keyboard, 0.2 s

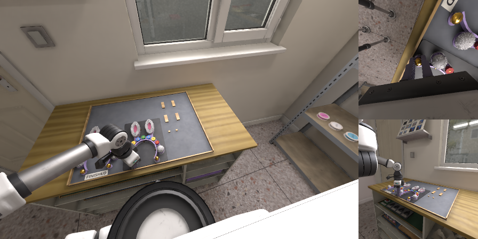R -210 565 225, 0 100 -1, -81 0 59, 17. Base. Camera 596, 0 75 66, 100 0 0

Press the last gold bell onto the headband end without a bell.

> z15
